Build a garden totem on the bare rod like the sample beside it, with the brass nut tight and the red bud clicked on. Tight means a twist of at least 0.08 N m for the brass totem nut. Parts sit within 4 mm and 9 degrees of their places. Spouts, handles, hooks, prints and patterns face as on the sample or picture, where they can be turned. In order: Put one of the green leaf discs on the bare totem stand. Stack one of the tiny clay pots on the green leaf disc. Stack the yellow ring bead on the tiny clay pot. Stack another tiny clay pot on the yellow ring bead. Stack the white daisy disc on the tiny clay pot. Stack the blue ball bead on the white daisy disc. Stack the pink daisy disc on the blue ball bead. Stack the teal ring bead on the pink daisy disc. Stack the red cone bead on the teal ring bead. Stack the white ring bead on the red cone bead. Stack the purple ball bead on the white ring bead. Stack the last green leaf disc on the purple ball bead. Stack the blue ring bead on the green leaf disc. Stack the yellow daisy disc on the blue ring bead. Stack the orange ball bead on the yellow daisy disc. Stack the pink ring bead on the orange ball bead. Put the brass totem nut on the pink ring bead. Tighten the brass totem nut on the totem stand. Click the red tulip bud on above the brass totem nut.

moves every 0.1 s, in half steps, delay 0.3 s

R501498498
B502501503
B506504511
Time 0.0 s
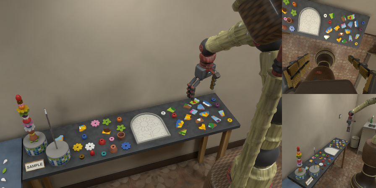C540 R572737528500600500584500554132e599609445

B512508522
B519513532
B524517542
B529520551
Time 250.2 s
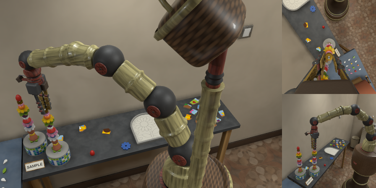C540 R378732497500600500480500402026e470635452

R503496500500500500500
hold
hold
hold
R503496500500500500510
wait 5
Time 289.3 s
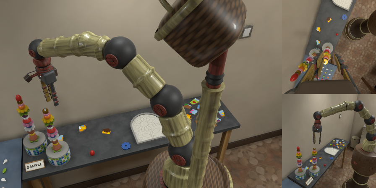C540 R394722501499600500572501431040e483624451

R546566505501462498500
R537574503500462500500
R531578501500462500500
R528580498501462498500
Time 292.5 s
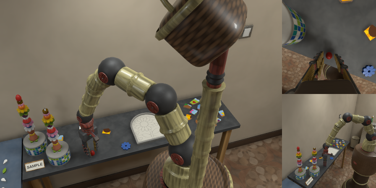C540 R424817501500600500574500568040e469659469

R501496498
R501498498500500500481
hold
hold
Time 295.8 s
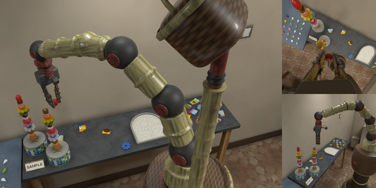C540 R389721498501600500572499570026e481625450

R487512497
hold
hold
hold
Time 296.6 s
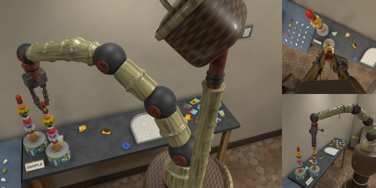C540 R378724497499600500573500568026e471632451

R504502501
R504504501
R503506500
R501506498
R501506498
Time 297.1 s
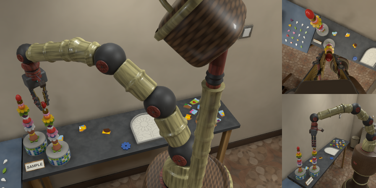C540 R378724497500600500573500568026e471633451

R503506500
R503508500
R503510500
R500494500
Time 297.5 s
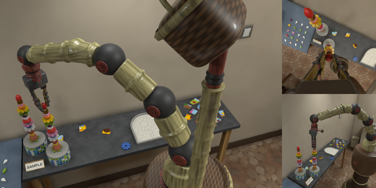C540 R378726497500600500573500568026e471633452

hold
hold
hold
hold
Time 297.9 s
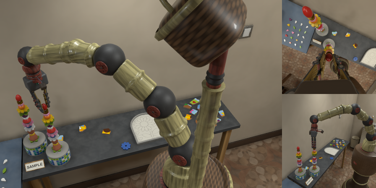C540 R378726497500600500573500568025e470633452

R501498498
R501500498
R501502498
R501504498
R501504498
hold
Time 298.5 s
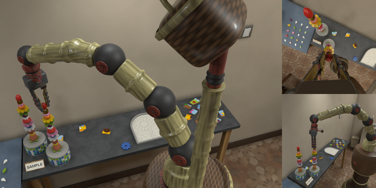C540 R378726497500600500573500568025e470633452

hold
hold
hold
R501500498
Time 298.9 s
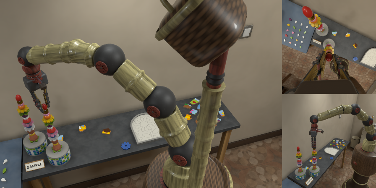C540 R378727497500600500573500568025e470634452

R501502498
R501504498
R501506498
R501508498
R501512498
R501514498
R501514498
R501516498
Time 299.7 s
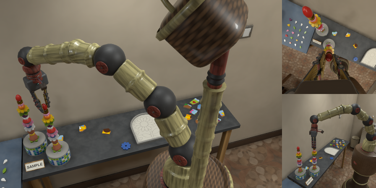C540 R378728497499600500573500568025e470634452

R501518498
hold
hold
hold
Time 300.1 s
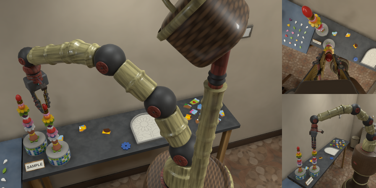C540 R378728497499600500573500568026e469634452

R501512498
hold
R503510497
hold
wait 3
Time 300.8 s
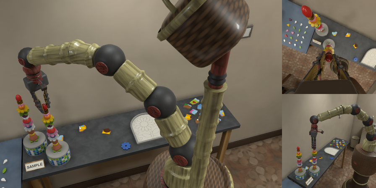C540 R378729497500600500573500568025e469634452

hold
R501508498
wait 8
R503506497
hold
hold
hold
R503504497
R503500497
hold
hold
hold
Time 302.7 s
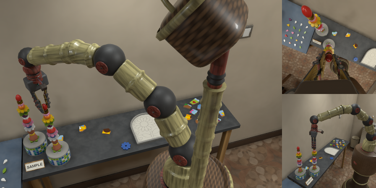C540 R378729497500600500573500568025e470634452

hold
hold
R504498498
R504496498
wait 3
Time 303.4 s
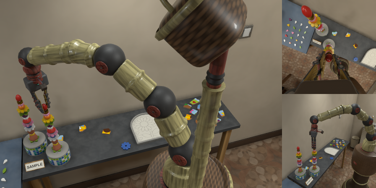C540 R378729497499600500573500568025e470634452

hold
hold
hold
R503494497
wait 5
R504494498500500500519
hold
hold
hold
hold
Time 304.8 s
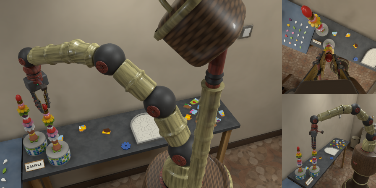C540 R378729497499600500573500568025e471633452

R500498500
hold
hold
R503482500
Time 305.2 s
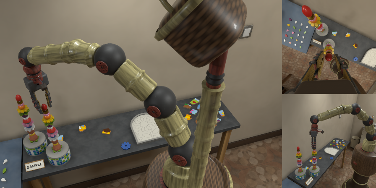C540 R378728497499600500573500568044e471633452

R504458498
R511440491503500503500
R524438479505500504500
R541450459508500507500
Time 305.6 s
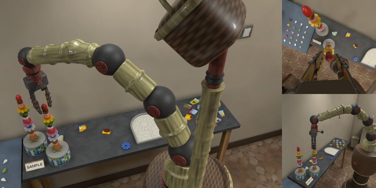C540 R378726497500600500573500568044e471632451

R560470441512500511500
R568488429514500515526
R566496430512500513500
R554500444511500509500
